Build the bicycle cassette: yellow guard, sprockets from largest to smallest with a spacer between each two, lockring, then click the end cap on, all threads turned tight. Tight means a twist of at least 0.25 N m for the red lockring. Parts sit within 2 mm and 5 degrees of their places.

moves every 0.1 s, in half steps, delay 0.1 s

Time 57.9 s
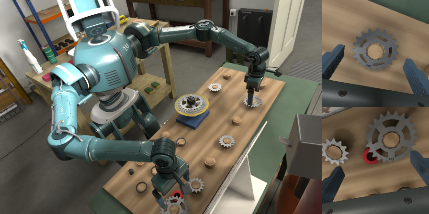C540 R482680339500600501431500428110e410620359 L581683457500600500445500416098e535618515

R495520474
R500510493
hold
hold
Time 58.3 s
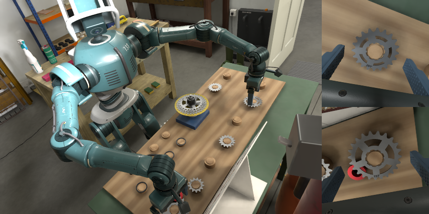C540 R481684334499600500431500427110e410622359 L581683457500600500445500416098e535618515

hold
R502512501
R502526501
R500530500
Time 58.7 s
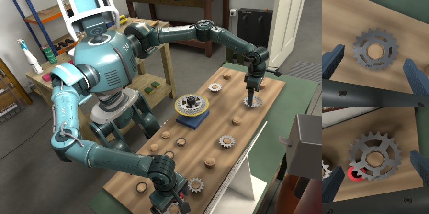C540 R481686334500600500431499427110e411623360 L581683457500600500445500416098e535618515

R500526500
R500514500501500498500
R500506500
hold
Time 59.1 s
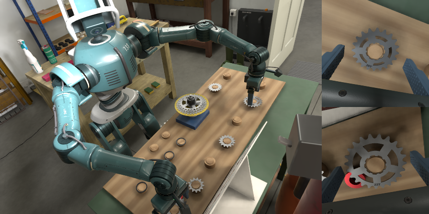C540 R481690334500600500431500427110e411625360 L581683457500600500445500416098e535618515

hold
R499500502500500500482
hold
R500500500
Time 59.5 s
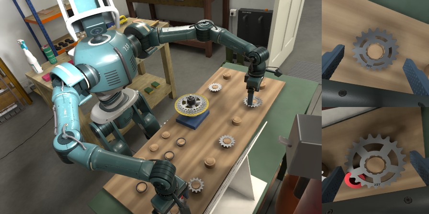C540 R481690334500600500431500427100e410625360 L581683457500600500445500416098e535618515

hold
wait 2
R500498500500500500494
R502486504
R503472514
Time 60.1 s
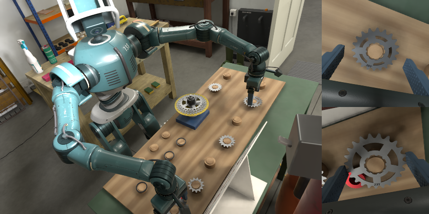C540 R481690334500600500431500427096e411624360 L581683457500600500445500416098e535618515

R509460539500498500500
R518454567500496500500
R524458587500494500500e507474500
R527464598500494500500
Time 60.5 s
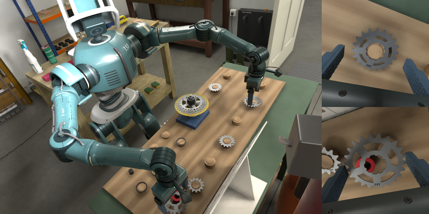C540 R484681345500600500433500426096e410620359 L581683457500600500445500416098e535618515

R525468605502494501500
R526466603502494501500
R528466604500494500500
R528466604500494500500
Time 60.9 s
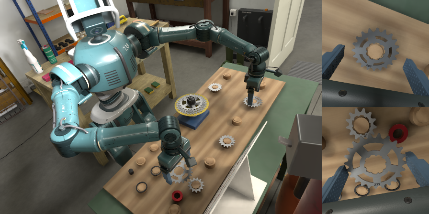C540 R489674367500600500436500423096e415616361 L581683457500600500445500416098e535618515

R526468603502494501500
R526468603502494501500
R526466603500494500500
R528466604501494498500
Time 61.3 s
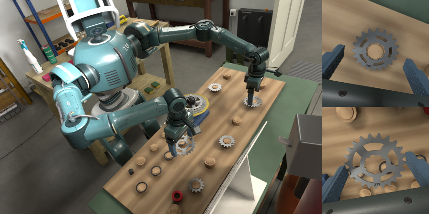C540 R495667390500600500440499420096e425613366 L581683457500600500445500416098e535618515

R526468603502494501500
R526468603502494501500
R527472606502494501500
R527478606502494501500
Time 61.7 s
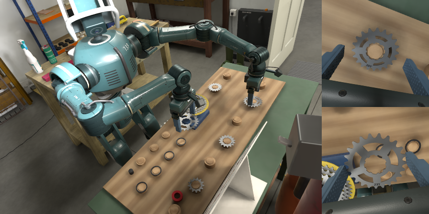C540 R501660412499600500443500418096e438609376 L581683457500600500445500416098e535618515

R527482606502494501500
R527486606502494504500
R523494596504496505500
R519500580504498505500
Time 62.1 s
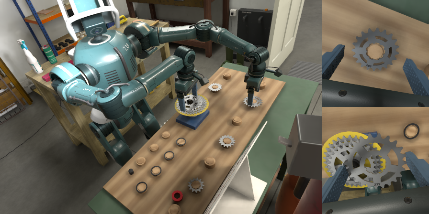C540 R506656435497600501447499415096e450607390 L581683457500600500445500416098e535618515

R513514552506498506500
R506528529506498506500
R500534512505500508500
R499528502505500508500
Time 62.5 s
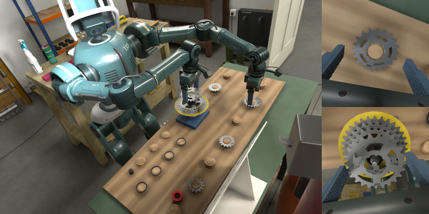C540 R509660445492600505448500415096e454611396 L581683457500600500445500416098e535618515

R498518499
hold
R500500500
hold
